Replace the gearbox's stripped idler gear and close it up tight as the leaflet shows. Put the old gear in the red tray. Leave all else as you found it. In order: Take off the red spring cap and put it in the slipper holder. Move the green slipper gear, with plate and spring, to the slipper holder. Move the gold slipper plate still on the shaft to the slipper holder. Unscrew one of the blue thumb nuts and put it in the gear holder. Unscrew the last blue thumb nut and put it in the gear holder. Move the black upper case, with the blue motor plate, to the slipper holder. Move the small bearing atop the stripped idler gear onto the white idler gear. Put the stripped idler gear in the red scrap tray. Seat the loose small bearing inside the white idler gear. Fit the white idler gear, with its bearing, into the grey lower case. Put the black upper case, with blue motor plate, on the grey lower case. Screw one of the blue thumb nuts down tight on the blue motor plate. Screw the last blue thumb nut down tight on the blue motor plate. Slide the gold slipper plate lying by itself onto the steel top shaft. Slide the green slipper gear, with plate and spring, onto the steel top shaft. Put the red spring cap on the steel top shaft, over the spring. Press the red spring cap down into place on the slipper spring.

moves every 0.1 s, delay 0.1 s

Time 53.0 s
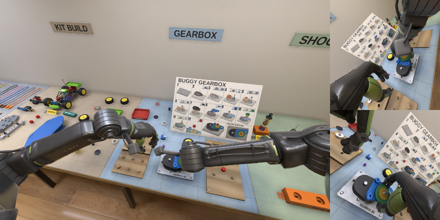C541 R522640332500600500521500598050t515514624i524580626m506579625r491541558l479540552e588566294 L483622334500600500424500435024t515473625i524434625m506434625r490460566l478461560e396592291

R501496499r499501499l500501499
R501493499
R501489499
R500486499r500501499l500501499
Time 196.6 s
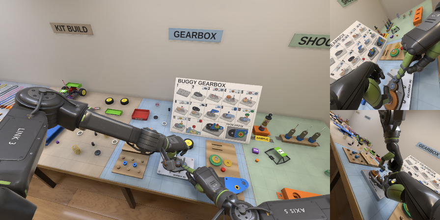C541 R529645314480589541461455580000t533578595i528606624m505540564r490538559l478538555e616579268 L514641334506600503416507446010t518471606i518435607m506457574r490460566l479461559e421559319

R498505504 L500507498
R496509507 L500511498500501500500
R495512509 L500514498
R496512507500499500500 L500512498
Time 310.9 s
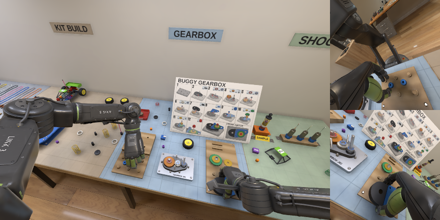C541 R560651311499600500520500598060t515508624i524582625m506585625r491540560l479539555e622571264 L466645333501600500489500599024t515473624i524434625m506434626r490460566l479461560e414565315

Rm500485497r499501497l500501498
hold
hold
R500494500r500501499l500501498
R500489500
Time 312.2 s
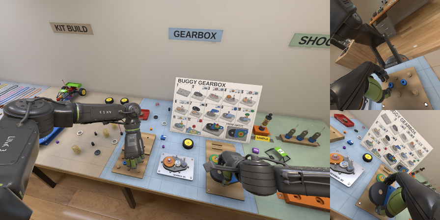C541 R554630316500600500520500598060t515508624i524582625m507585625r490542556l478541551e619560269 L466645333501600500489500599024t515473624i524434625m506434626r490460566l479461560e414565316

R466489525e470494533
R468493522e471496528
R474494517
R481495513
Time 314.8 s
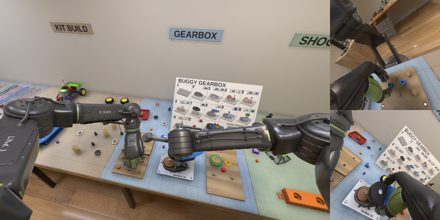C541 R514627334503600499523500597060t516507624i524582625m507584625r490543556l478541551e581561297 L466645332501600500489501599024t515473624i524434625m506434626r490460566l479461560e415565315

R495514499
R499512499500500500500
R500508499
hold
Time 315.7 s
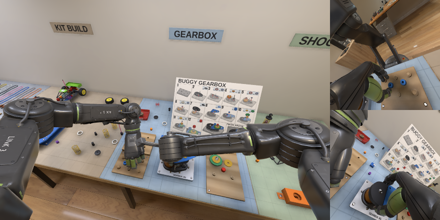C541 R510633335504600499524500597060t516507624i524582625m507584625r490543556l478541551e575566298 L466645332501600500489501599024t515473624i524434625m506434626r490460566l479461560e415565315

R501503499
R501504499
R501504499
R500504498
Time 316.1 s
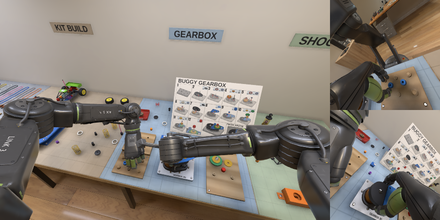C541 R510635335504600499524500597060t516507624i524582625m507584625r490543556l478541551e575567298 L466645332501600500489501599024t515473624i524434625m506434626r490460566l479461560e415565315

R500503498
R501503499t501530496
R501503499
R501503499
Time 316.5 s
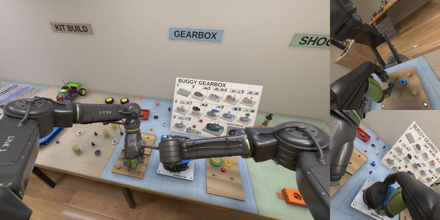C541 R510637335504600499524500597060t516507624i524582625m507584625r490543556l478541551e575569298 L466645332501600500489501599024t515473624i524434625m506434626r490460566l479461560e415565315

R500504499e497499501
R500504499
R500504499
R501504499
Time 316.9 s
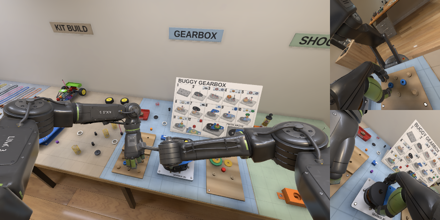C541 R510639335504600499524500597060t515507624i524582625m507584625r490543556l478541551e574568298 L466645332501600500489501599024t515473624i524434625m506434626r490460566l479461560e415565315

R501504498
R501504498
R501504499
R501505499
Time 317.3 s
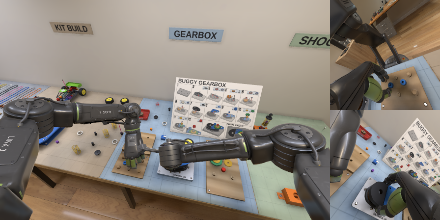C541 R510642335504600499524500597060t515507624i524582625m507585625r490543556l478541551e574570298 L466645332501600500489501599024t515473624i524434625m506434626r490460566l479461560e415565315

R500504499
R500504499
R501504499
R501504498
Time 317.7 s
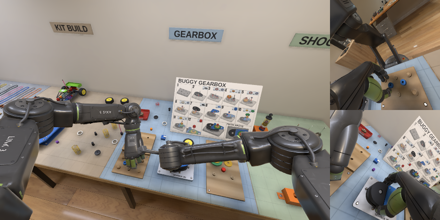C541 R510644335504600499524499597060t515507624i524582625m507584625r490543556l478541551e574572298 L466645332501600500489501599024t515473624i524434625m506434626r490460566l479461560e415565315

R501504499
hold
hold
hold
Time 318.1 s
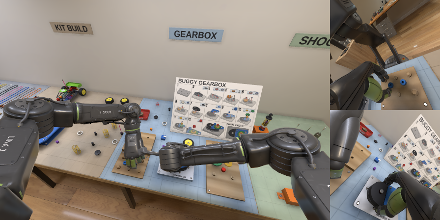C541 R510646335504600499524500597060t515507624i524582625m507584625r490543556l478541551e573573298 L466645332501600500489501599024t515473624i524434625m506434626r490460566l479461560e415565315

R501499498
R500501499
R500502499
R501498499
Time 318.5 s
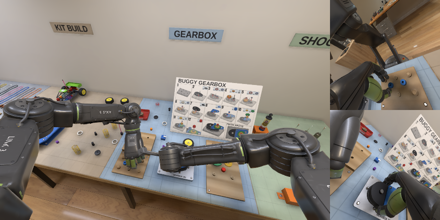C541 R510646335504600500524499597060t515507624i524581625m507585625r490543556l478541551e573573298 L466645332501600500489500599024t515473624i524434625m506434626r490460566l479461560e415565315

R501498498
hold
hold
hold
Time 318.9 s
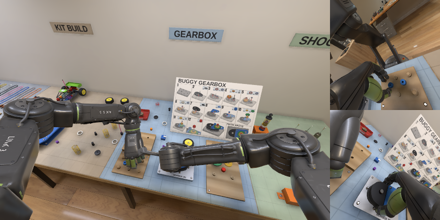C541 R510646335504600499524500597060t515507624i524582625m507585625r490543556l478541551e573573298 L466645332501600500489501599024t515473624i524434625m506434626r490460566l479461560e415565315

hold
R501499499t502526497i499487498m499488498
Rt501511500i499495500m500495500
Rt500499500i500501500m500501500
Rt500497500i500503500m500503500
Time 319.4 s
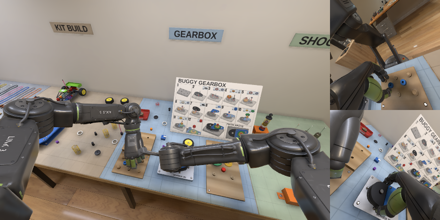C541 R510646335504600500524499597063t515506624i524582625m507585625r490543556l478541551e573573298 L466645332501600500489501599024t515473624i524434625m506434626r490460566l479461560e415565315

Rt500496500i500504500m500504500
Rt500489500i500514500m500512500r500498503l500500502
Rt500492500i500512500m500509500r500497504l500499503
Rt500496500r500498506l501498506
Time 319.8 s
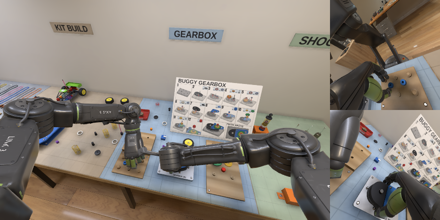C541 R510646335504600499524500597080t515498625i524593626m507594626r490542558l478541552e573573298 L466645332501600500489501599024t515473624i524434625m506434626r490460566l479461560e415565315

Rl500499504
Rt501501500
Rr500500502l500500502
Rt500501500r500500502
Rr500500502
Rr500500502l500500501
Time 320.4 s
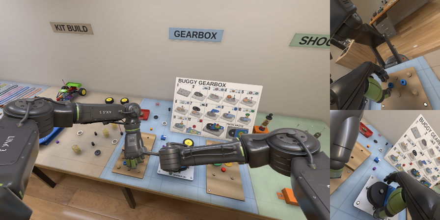C541 R510646335504600499524500597084t515497625i524597625m507597625r490540564l478540558e573573298 L466645332501600500489501599024t515473624i524434625m506434626r490460566l479461560e415565315

R500496499
R500492499l501500501
R501487499
R501484499
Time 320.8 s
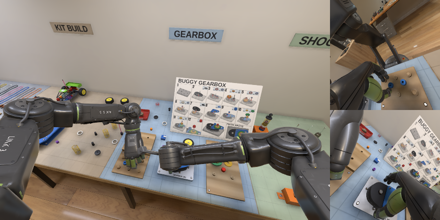C541 R510644335504600500524499597084t515497625i524597625m507597625r490540566l479540559e573572298 L466645332501600500489501599024t515473624i524434625m506434626r490460566l479461560e415565315

R501486498
R501490498
hold
hold
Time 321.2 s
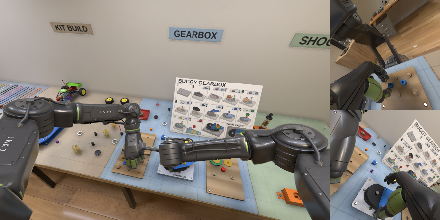C541 R510639335504600500524499597084t515497625i524597625m507597625r490540566l479540559e575570298 L466645332501600500489501599024t515473624i524434625m506434626r490460566l479461560e415565315

R501499499
hold
Rt500503500i500496500m500497500
R502499499t500511500i500488500m500488500
R504499498500499501500t500511500i500488500
R505499497t500510500i500488500m500488500
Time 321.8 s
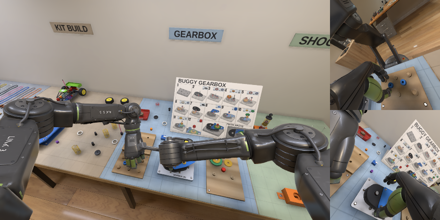C541 R510639335504600499524500597069t515504625i524588625m507589625r490540566l479540559e576570298 L466645332501600500489501599024t515473624i524434625m506434626r490460566l479461560e415565315

R506499497t500510500i500488500m500488500
R506499498500499501500t500510500i500488500m500488500
R506499498t500509500i500488500m500488500
R506499497500499501500t500509500i500495500m499500500
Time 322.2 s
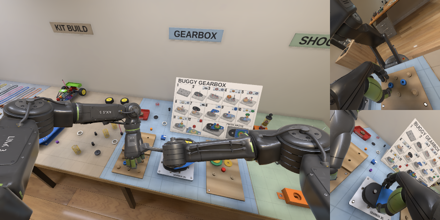C541 R512639334503600499523500597046t515515625i524575625m507577626r490540566l479540559e578570297 L466645332501600500489501599024t515473624i524434625m506434626r490460566l479461560e415565315

R506499497501499501500t500510500i500495500
R506499498t500503499i499497499m500495499
R507499498500500501500t501512497i499493498m500487497r500500498l500500499
R507499498500499501500t501521493i498489497m500484495r500500497l500500497e508496498
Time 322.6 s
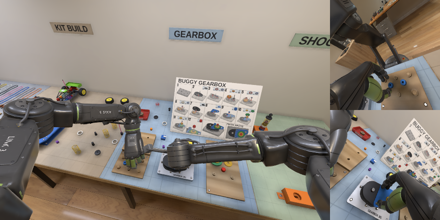C541 R515639334502600500522500598031t515523625i524566625m506571625r490540566l479540559e582570296 L466645332501600500489500599024t515473624i524434625m506434626r490460566l479461560e415565315

R505500498500499501500t502525492i498487497m499485495
R504501498500499501500i499490497r500500497l500500498
R503502498t499488505i501507503m500506504r500500503l500499503
R503502498t498483506i502510503m501511505r500500502l500500502
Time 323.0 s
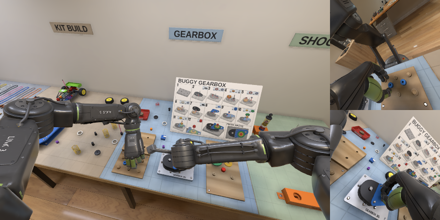C541 R516640333500600500520500598000t517545618i522555622m505554620r490540562l479540556e584569295 L466645332501600500489501599024t515473624i524434625m506434626r490460566l479461560e415565315

R502503498l500500502
Rt499494502r500500501l500500501
R500500499t500498501
hold
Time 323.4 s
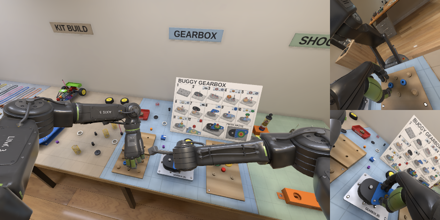C541 R517641333500600500520500598021t515529624i524565625m506565625r490540565l479539559e584570295 L466645332501600500489501599024t515473624i524434625m506434626r490460566l479461560e415565315

hold
hold
R501500499i500501500
R501503499
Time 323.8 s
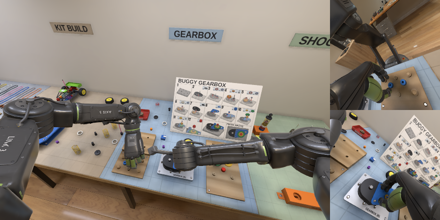C541 R517641333500600500520500598022t515528625i524565625m506565625r490540566l479539559e584570295 L466645332501600500489501599024t515473624i524434625m506434626r490460566l479461560e415565315

R501506499
R501508498i500501501
R501511498i500502501
R501512499
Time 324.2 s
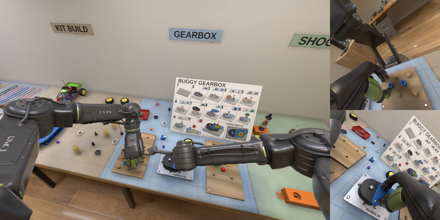C541 R516641334500600501520499598022t514528624i523564625m506565625r490540566l479539559e584570296 L466645333501600500489500599024t515473624i524434625m506434626r490460566l479461560e415565316

R501513498
R502514498t502501500
hold
Rt503502500i501503501
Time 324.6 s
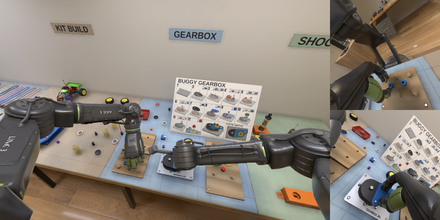C541 R516641335499600500520500598022t513527624i523564625m506565625r490540566l479539559e584571296 L466645333501600500489500599024t515473624i524434625m506434626r490460566l479461560e415565317

Rm500501501
hold
Rt504503500i501504501
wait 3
R502508497t504499500i501509501m500506501 L501503500
R502499497i501510501m499507501 L501508500
R502483498t504497501i501510501m499507501 L501512500500500501500
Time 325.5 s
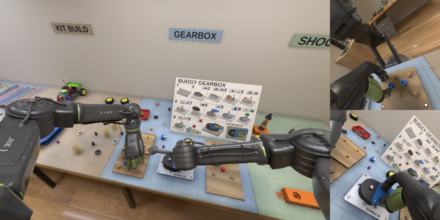C541 R517641334500600500520500598023t516528624i524566625m506567625r490540566l479539559e584570296 L466646333501600500489501599024t515473624i524434625m506434626r490460566l479461560e415565316

R503467499t500497501i501509502 L501512499
R505464497t498498500i500502500m500500499e508478500 L501509498
R510472495i499496499m501498499e510480498 L500506497
R522484495t498500500i499494499m501497500 L500503498501500500500
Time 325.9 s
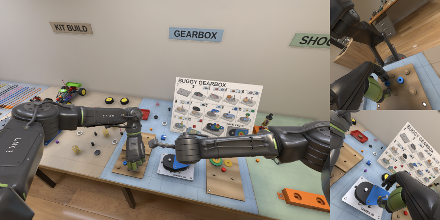C541 R518630332500600500520500598033t517525625i524574626m506572625r490540566l479539559e586564295 L466651332500600499489501599024t515473624i524434625m506434626r490460566l479461560e417568316

R536494494t499500500 L501500499
R546500493m500499500
R550500493e540494473
R552500492e542492468
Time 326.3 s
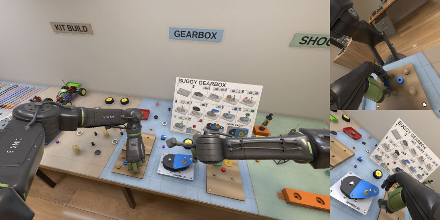C541 R534627330500600500520500598029t515525624i524569626m506569625r490540566l479539559e599561289 L466651332500600500489500599024t515473624i524434625m506434626r490460566l479461560e417568316

R551500492e539495465
R550501491e535497463
R550500492e532495461
R550500492e529496459
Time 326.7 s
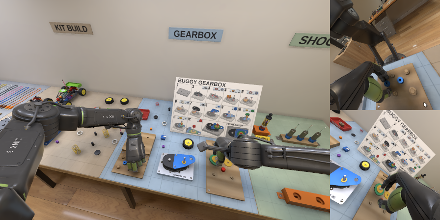C541 R555628327500600500520500598029t515525624i524569626m506569625r490540566l479539559e616558274 L466651332500600500489500599024t515473624i524434625m506434626r490460566l479461560e416568316

R549500493e525495460
R543500493
R535499494
R524499496500501499500
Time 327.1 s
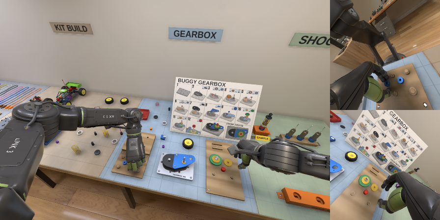C541 R577628325500600500520500598029t515525624i524569626m506569625r490540566l479539559e628556253 L466651333500600500489500599024t515473624i524434625m506434626r490460566l479461560e416568316

R514500497
R506500499
R502499499
hold
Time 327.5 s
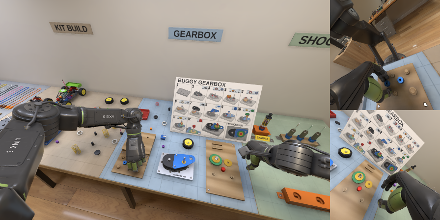C541 R581628324501600500521500598029t515525624i524569626m506569625r490540566l479539559e630556250 L466651333500600500489500599024t515473624i524434625m506434626r490460566l479461560e416568316

hold
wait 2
R498499500
Lm501499499
hold
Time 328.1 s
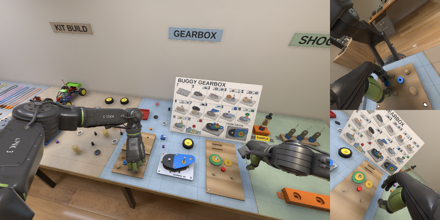C541 R580628324501600500521500598029t515525624i524569626m506569625r490540566l479539559e630556251 L466651333500600500489500599024t515473624i524434625m506434626r490460566l479461560e416568316

hold
hold
Lt500496500i500504500m499504500
hold
Li500504500
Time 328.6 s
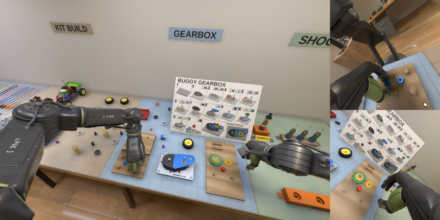C541 R580628324501600500521500598029t515525624i524569626m506569625r490540566l479539559e630556251 L466651333500600500489500599020t515471624i524436625m506435625r490460566l479461560e416568316

Lt500497500i500504500m500504500
Lt499497500
Lt500501500i499500500m500499500
Lt500496499i499502499m500501500r500500499l500500499
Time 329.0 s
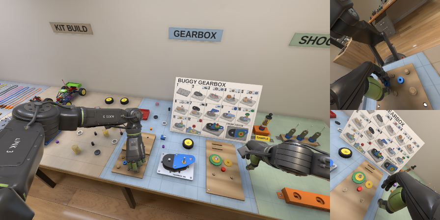C541 R580628324501600500521500598029t515525624i524569626m506569625r490540566l479539559e630556251 L466651333500600500489500599013t515468624i524440625m506439625r490460566l479461560e416568316

Lt501493498i499504499m500503499r500500497l501500497
Lt500494498m500503499
Lt500495499r500500497l501500497
Lt500494499i500504499m500503499r500500497l500500497
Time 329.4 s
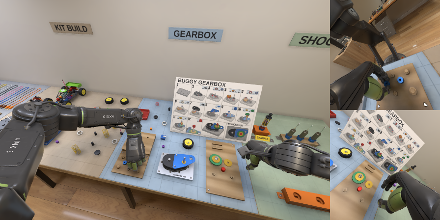C541 R580628324501600500521500598029t515525624i524569626m506569625r490540566l479539559e630556251 L466651333500600500489500599011t515466623i523441625m506440625r490460563l479461557e416568316

Lt501493498r500500497
Lt501492498r500500497l500500498
Lt501491498i499505499m500504499r500500497l500499498
Li499506498l500499498
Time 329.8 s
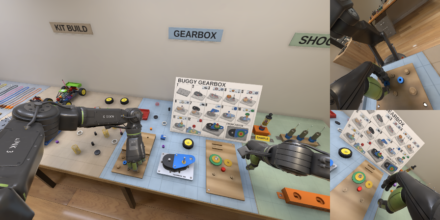C541 R580628324501600500521500598029t515525624i524569626m506569625r490540566l479539559e630556251 L466651333500600500489500599010t515465624i524441625m506440625r490460559l479461554e416568316

L499497499t501491497m500505498r500499498
L499492499i499506498m500505498l500499499
L503485500t501491497r499499499l500499499
L509479500r499499499l500499499
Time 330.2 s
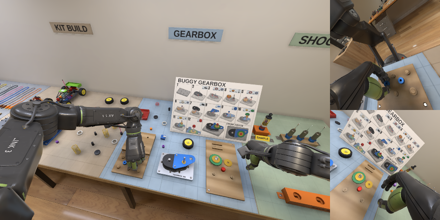C541 R581628324501600500521500598029t515525624i524569626m506569625r490540566l479539559e630556251 L466649333500600500489500599009t515465624i524442625m506440625r491459557l478459552e416567316

L519475501t502489497i499506498l500499499
L529472503r500499499
L538475504r500499499
L543480505t501490497r500499499
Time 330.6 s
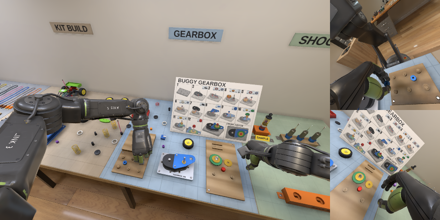C541 R581628324501600500521500598029t515525624i524569626m506569625r490540566l479539559e630556251 L476638334500600500489500599009t515465624i524442625m506440625r490458556l478458551e420563318

L547487505
L548494506t501491497
L547499505t501492498
L544501505
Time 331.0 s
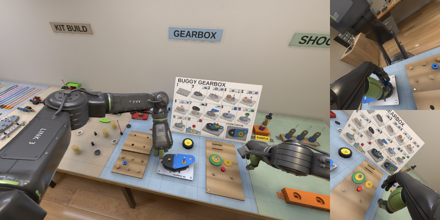C541 R580628324501600500521500598029t515525624i524569626m506569625r490540566l479539559e629556251 L498634337499600500489500599009t515465624i524442625m506440625r490457556l478458551e441564323

L536501504
L528502503i499505499m500503499
L520502502500500499500t501492498i499504499
L512502501t501493498m500502499
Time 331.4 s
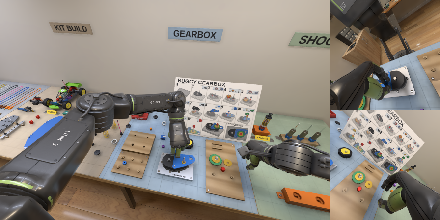C541 R580628324501600500521500598029t515525624i524569626m506569625r490540566l479539559e629556251 L511635339499600500489500599009t515466624i524442625m507441625r490457556l478458551e453566323

L506501500t501495499i499503499r500500501l501500501
Lt501496499m500501500r500501502l501501502
Lt501497499i499502499r500501503l501501503
Lt501497499r500501503l500501503
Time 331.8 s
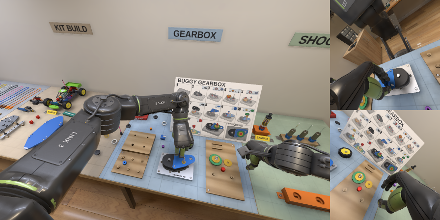C541 R580628324501600500521500598029t515525624i524569626m506569625r490540566l479539559e629556251 L514636339500600500489500599011t515466624i524442626m507440625r490458557l479459552e457567322

Lt501498499i500501499r500501503l500501503
Lt501496499i500502499r500501503
Lt501493498i499504499m500502499r500500501
Lt501489497i499506498m499504498r500499499l500500499
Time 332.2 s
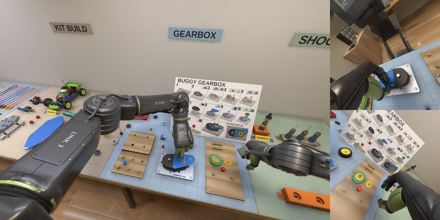C541 R580628324501600500521500598029t515525624i524569626m506569625r490540566l479539559e629556251 L514636339500600500489500599011t516466624i524441625m507440625r490459561l478460556e457567322

Lt501486496i498507498m499506498r500500497l501499498
Lt501488496r500500497l501499498
Lm500505498r500499497l501499498
L498499499t501491497i499506498m500504498l500500498
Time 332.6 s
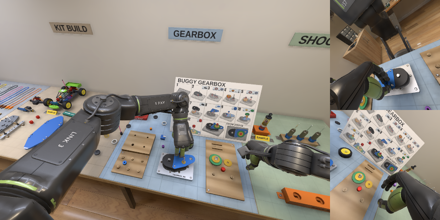C541 R580628324501600500521500598029t515525624i524569626m506569625r490540566l479539559e629556251 L514636339500600500489500599009t516465624i523441625m506441625r490459559l479459553e457567322

Lt501493498i499505498m500503498r500499498l500500498
Lt500494499l500499499
hold
Lt501490497i499506498
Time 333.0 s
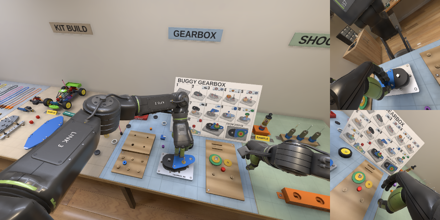C541 R580628324501600500521500598029t515525624i524569626m506569625r490540566l479539559e629556251 L513636339500600500489500599010t516466624i523442625m506441625r490458557l478458551e457567322

L498499499t501491497i500505499r499499499
L496500500t501493498i500504499m500502500
L495501501
L496503500t500495498r500500501l500501500
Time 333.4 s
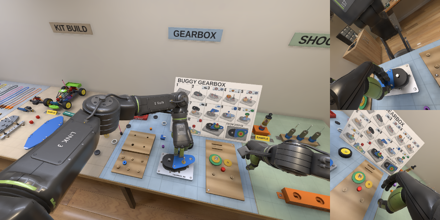C541 R580628324501600500521500598029t515525624i524569626m506569625r490540566l479539559e629556251 L513636339500600500489500599009t516465624i524442625m506440625r490457556l478458551e457567322

L497503499t500496499i499503499m500502499r500501502l500501501
L498502499t500497499m500501499r500501503l501501502
Ll501501502
Lt501495499
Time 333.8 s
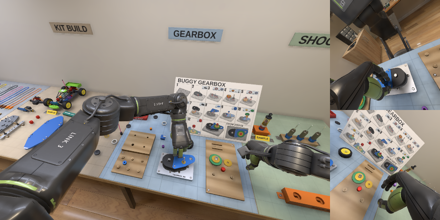C541 R580628324501600500521500598029t515525624i524569626m506569625r490540566l479539559e629556251 L512638340500600500489500599010t515467624i524442625m506440625r490458559l479459553e456568322

Lt501492498i499504499m500503499
Lt501491497i499505498r500500499l500499499
L499500499r500499498l500499498
L499502499t501493498
